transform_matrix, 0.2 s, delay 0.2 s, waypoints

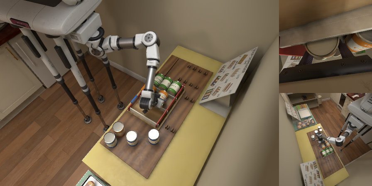R 712 -79 75, 14 70 -71, -98 19 -1, 65. Base. Camera 905 -682 1093, -28 48 -83, 91 42 -6
matrix: -0.126 -0.983 0.136 0.712 -0.695 0.185 0.695 -0.079 -0.708 -0.007 -0.706 0.075; gripper: 0.065
base: 0.000 0.000 0.000

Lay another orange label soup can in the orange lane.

matrix: -0.133 -0.983 0.130 0.711 -0.694 0.186 0.696 -0.080 -0.708 0.002 -0.706 0.076; gripper: 0.055
